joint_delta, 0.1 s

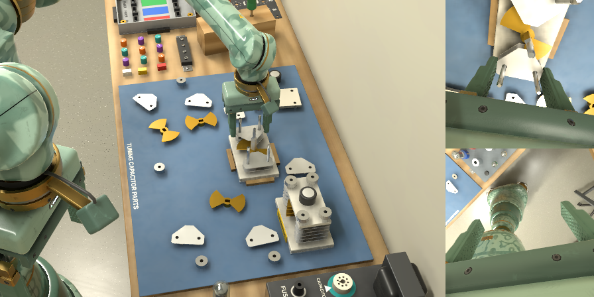R joints 137 47 -102 106 -101 126 -165, 385 -220 1308, 0 0 -100, 0 -100 0, 110. L joints 73 66 -92 94 103 -83 -8, 436 401 920, 0 0 -100, -89 -46 0, 61. Torso joints 409. Base. Camera 663 -512 1864, -20 65 -73, 95 30 0

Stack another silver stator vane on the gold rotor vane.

L490496499494488514496490 B500500500
